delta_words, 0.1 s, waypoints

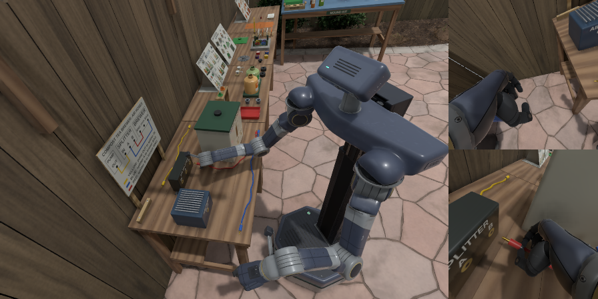R -272 1028 910, -34 94 7, 19 0 98, 1, tips 20 33 108, 19 52 109, 6 45 62, -10 44 55, -22 42 50. L -34 902 267, -3 98 17, 99 0 15, 15, tips 17 -26 107, 17 -68 108, 6 -43 74, -10 -40 66, -21 -39 60. Base. Camera 1868, -10 71 70, 99 14 0

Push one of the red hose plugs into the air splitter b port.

R left 13 up 2 away 3 ccw 1 close 1t499513492i503484489m500500500r500500500l501499501 L right 0 open 1t500500500i500500500m500500500r500500500l501500499 B500500500
